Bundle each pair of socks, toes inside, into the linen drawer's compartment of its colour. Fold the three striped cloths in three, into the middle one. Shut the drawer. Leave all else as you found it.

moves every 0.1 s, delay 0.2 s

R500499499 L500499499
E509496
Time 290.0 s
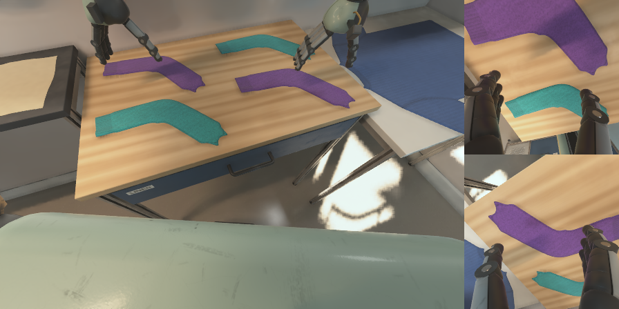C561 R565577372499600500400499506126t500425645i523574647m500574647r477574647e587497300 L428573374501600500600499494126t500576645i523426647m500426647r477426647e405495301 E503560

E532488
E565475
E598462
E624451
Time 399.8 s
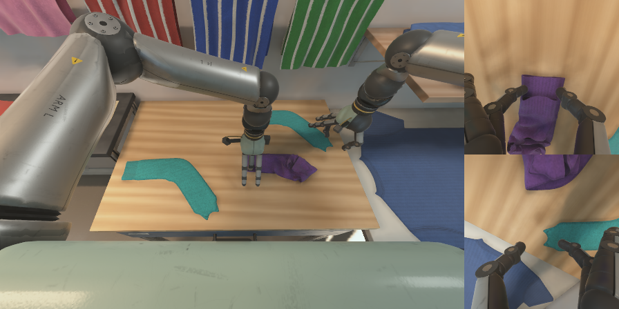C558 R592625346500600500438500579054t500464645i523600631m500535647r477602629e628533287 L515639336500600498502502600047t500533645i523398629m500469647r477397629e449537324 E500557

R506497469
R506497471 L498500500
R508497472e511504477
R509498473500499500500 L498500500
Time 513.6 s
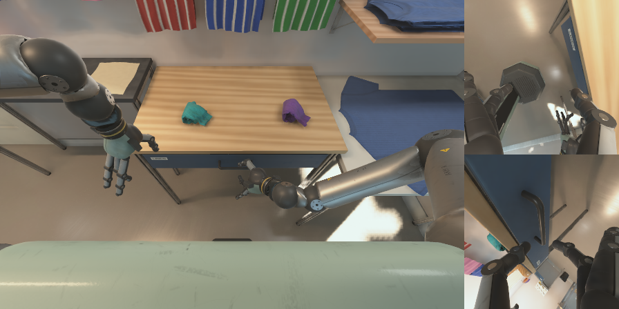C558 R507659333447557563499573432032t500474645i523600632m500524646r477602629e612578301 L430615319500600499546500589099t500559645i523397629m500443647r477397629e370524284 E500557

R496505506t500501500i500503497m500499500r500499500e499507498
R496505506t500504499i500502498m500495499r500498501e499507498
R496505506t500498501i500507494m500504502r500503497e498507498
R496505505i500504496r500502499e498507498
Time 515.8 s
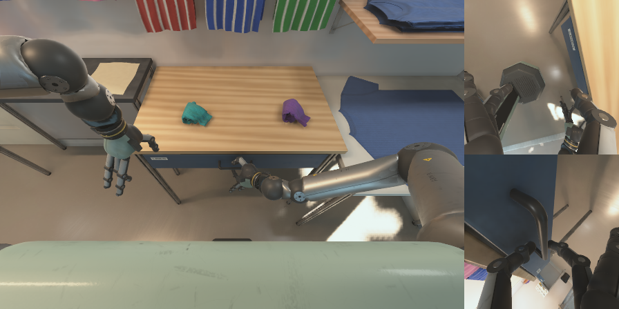C558 R501666341447557563499573432015t500482645i523603629m500515647r477601631e608587300 L430616319500600499546500589099t500559645i523397629m500443647r477397629e370524284 E500557

Rt500504500m500501499
Rt500504500
Rt500504500
Rt500504500
Rt500504500
Rt500504500
Rt500501500m500498500
Rt500510495i500496503m500482493r500500499
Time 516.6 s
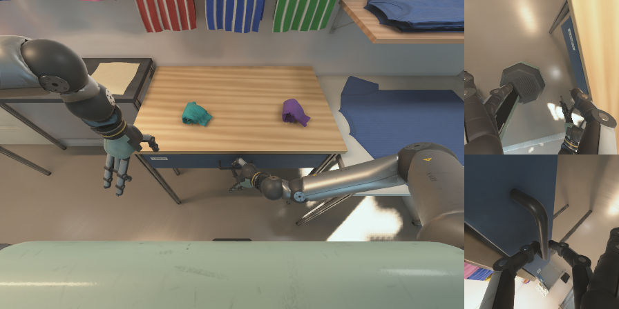C558 R501666341447557563499573432008t500490645i523603629m500516647r477601631e608587300 L430616319500600499546500589099t500559645i523397629m500443647r477397629e370524284 E500557

Rt500516491i500494505m500473486r500496503
Rt500513493i500494505m500479490r500493505
Rt500515493i500494505m500476489r500494505
Rt500517491i500494505m500473486r500497502
Rt500520489i500493505m500469483r500499501
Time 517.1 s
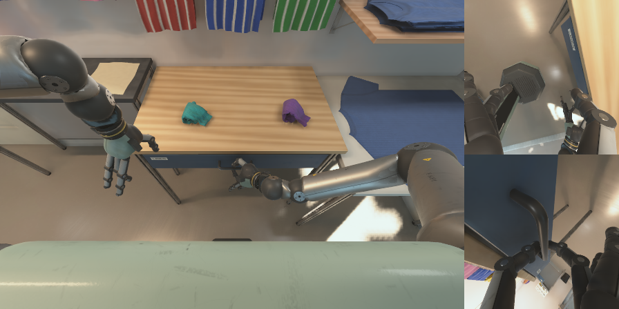C558 R501667341447557563499573432004t500492644i523597633m500514646r477592638e607587300 L430616319500600499546500589099t500559645i523397629m500443647r477397629e370524283 E500557

Rt500523487i500493504m500465479r500499501
Rt500525485i500493504m500462476r500497502
R501498496t500527483i500493504m500459472r500498501
R501498494t500526483i500493504
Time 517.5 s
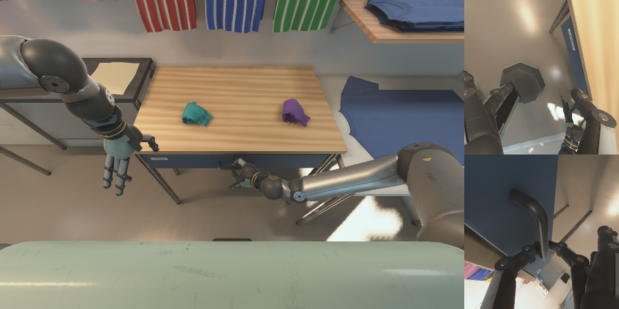C558 R501667341447557563499573432003t500493644i523589639m500513646r477591639e607587300 L430616319500600499546500589099t500559645i523397629m500443647r477397629e370524283 E500557

R500495489t500522486i500493504m500463474
R501496487i500494503
R500497484t500493504i500520486m500498500r500518486
R500497481t500503499i500518489m500481491r500516488
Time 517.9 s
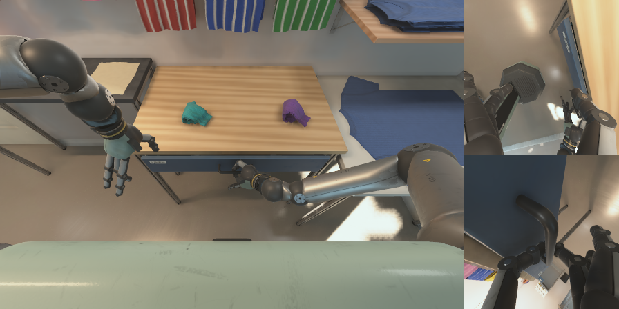C558 R501667339447557563499574432000t500501640i523582643m500509645r477584643e608588299 L430616319500600499546500589099t500559645i523397629m500443647r477397629e370524283 E500557

R499497479t500514491i500509494m500466478r500511492e506511488
R499498478500499500500t500521485i500494504m500459469r500501499e506513486
R499497478t500521486i500494505m500458469r500497502e504510489
R499497479i500493504r500496503e502507493
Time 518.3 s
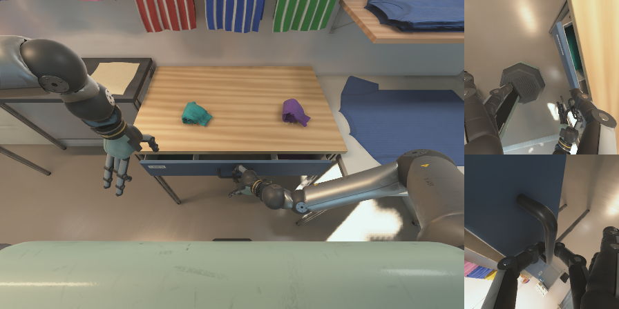C558 R501667332448557563499574432000t500499641i523595635m500510646r477595636e610592294 L430616319500600499546501589099t500559645i523397629m500443647r477397629e370524283 E500557

R499498479i500493504
R499498479i500495503
R499497478i500493504r500499500
R499498478i500494503r500499500e503512485
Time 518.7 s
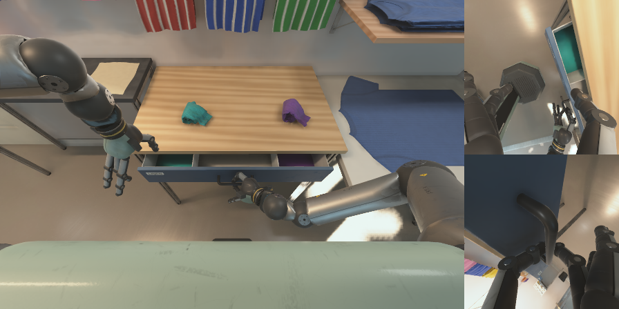C558 R501667324447557563500574433000t500501640i523586641m500510646r477589640e610596291 L430615319500600499546500589099t500559645i523397629m500443647r477397629e370524283 E500557

R499498478e504514482
R499497479i500497501r500496502
R499498479i500497501r500494503
R499498479r500493504
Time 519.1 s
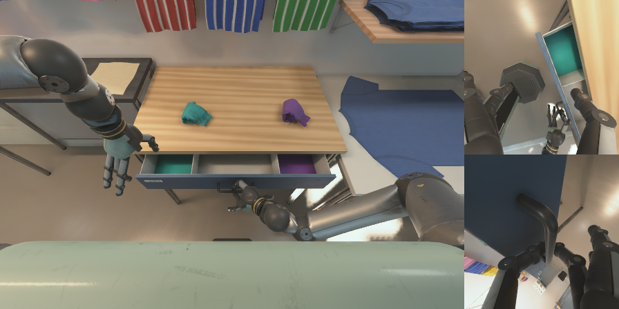C558 R501667316447557563500574433000t500501640i523580644m500510646r477588640e611601285 L430616319500600499546500589099t500559645i523397629m500443647r477397629e370524283 E500557

R499498479r500494503
R498498479
R498498479r500497501
R499498480r500498501
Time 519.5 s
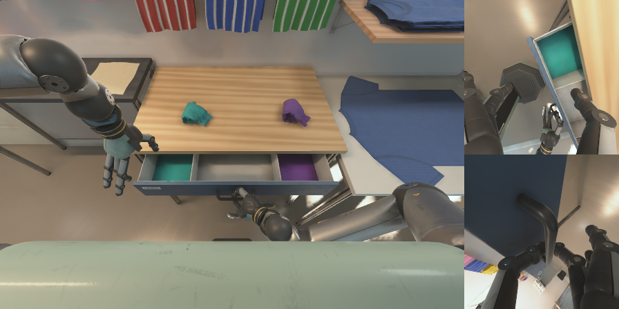C558 R501667309447557563500574433000t500501640i523578645m500510646r477581644e610605281 L430616319500600499546500589099t500559645i523397629m500443647r477397629e370524283 E500557

R499498484
R498498488r500499500
Re501503494
R499498496
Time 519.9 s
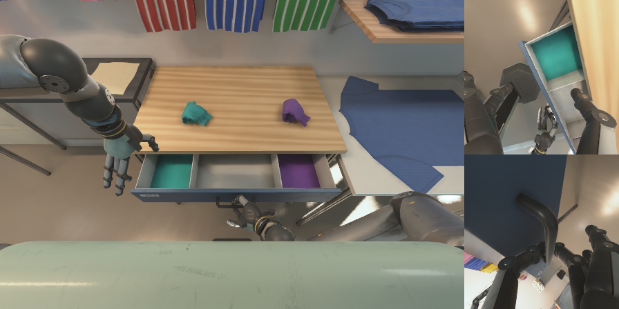C558 R501667303447557563500574433000t500501640i523578645m500510646r477579645e609608278 L430616319500600499546500589099t500559645i523397629m500443647r477397629e370524284 E500557

hold
hold
R499498496
R499498495
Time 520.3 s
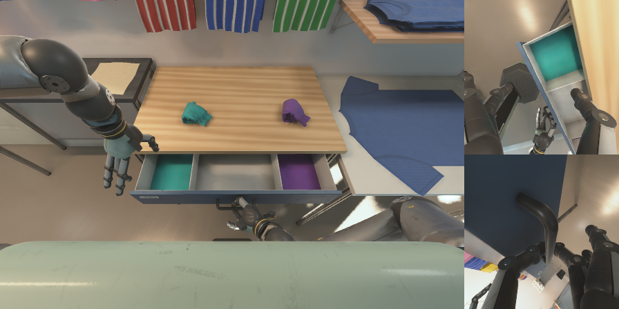C558 R501667302447557563500574433000t500501640i523578645m500510646r477578645e610609276 L430616319500600499546500589099t500559645i523397629m500443647r477397629e370524284 E500557

R499498492
R499498490
R499498488
R499498487
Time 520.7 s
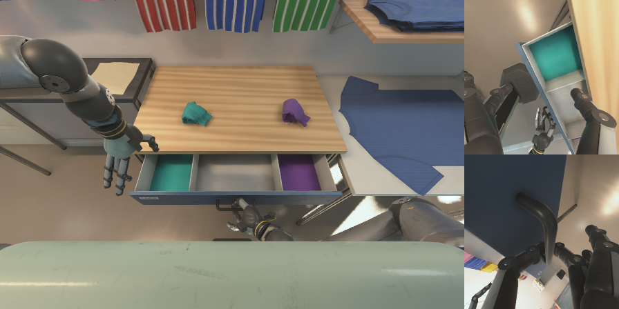C558 R501667300447557563500574433000t500501640i523578645m500510646r477578645e609610275 L430616319500600499546501589099t500559645i523397629m500443647r477397629e370524284 E500557

R499498487
R499498488
R499498488
R499498488
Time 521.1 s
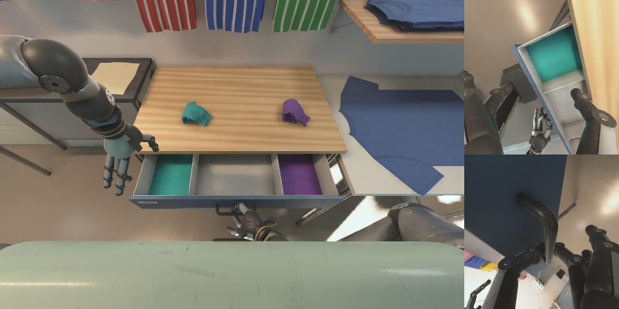C558 R501667296447557563500574433000t500501640i523578645m500510646r477578645e609612272 L430616319500600499546500589099t500559645i523397629m500443647r477397629e370524284 E500557

R498498488
R498498488e501505490
R499498488e502505487
R499498487e502505487
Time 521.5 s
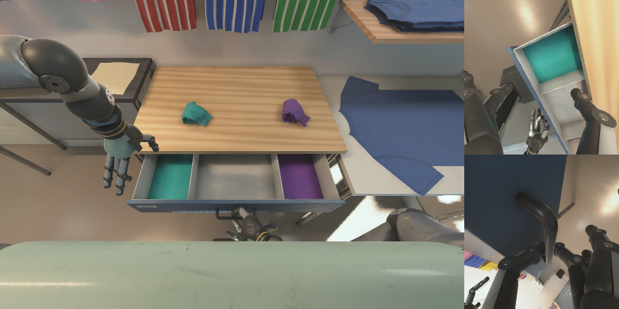C558 R501667292447557563500574433000t500501640i523578645m500510646r477578645e608614269 L430616319500600499546500589099t500559645i523397629m500443647r477397629e370524284 E500557

R499498487e501504490
R499498488e500504492
R498498488e500504490
R498498488e501504488
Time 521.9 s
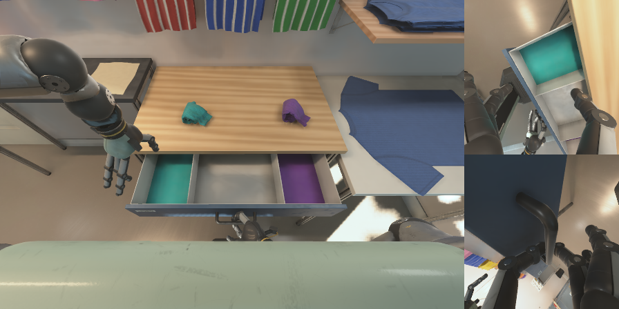C558 R501667288447557563500574433000t500501640i523578645m500510646r477578645e609616264 L430616319500600499546500589099t500559645i523397629m500443647r477397629e370524284 E500557

R499498488e502503486
R499498489e502503487
R499498491e501502492
R499498494e501501496
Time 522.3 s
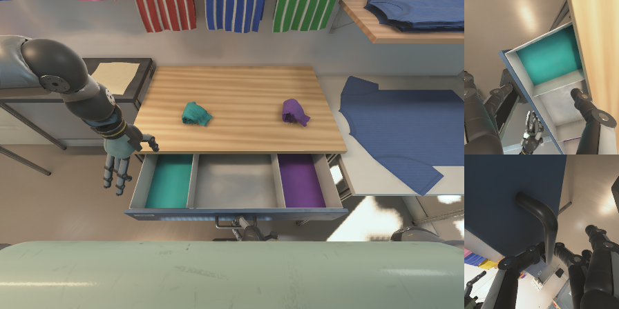C558 R501667284448557563500574433000t500501640i523578645m500510646r477578645e609617258 L430616319500600499546500589099t500559645i523397629m500443647r477397629e370524284 E500557

R499498496
hold
hold
R499498496
R499498495
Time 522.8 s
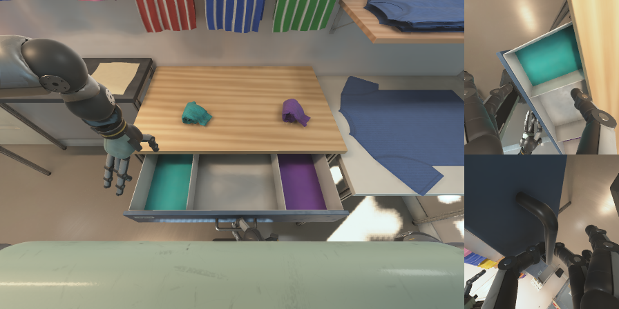C558 R501667283448557563500574433000t500501640i523578645m500510646r477578645e609618257 L430616319500600499546500589099t500559645i523397629m500443647r477397629e370524284 E500557

R498498493
R499498491
R499498491
R498498491
